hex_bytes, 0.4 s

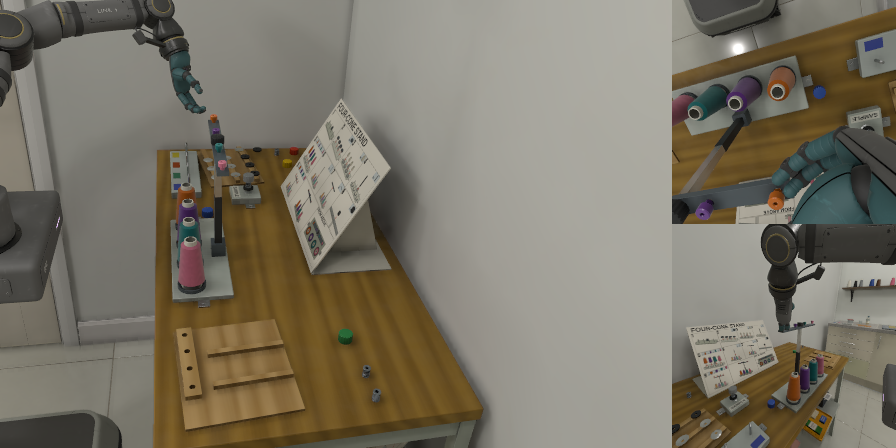R -253 457 1247, 67 25 -70, -7 96 27, 36, tips 12 15 104, 18 64 106, 3 63 105. Base. Camera 780, 5 51 86, 100 -10 0

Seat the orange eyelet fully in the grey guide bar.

83C93E8289F05AB6828E9800800800800800800800800800800800800
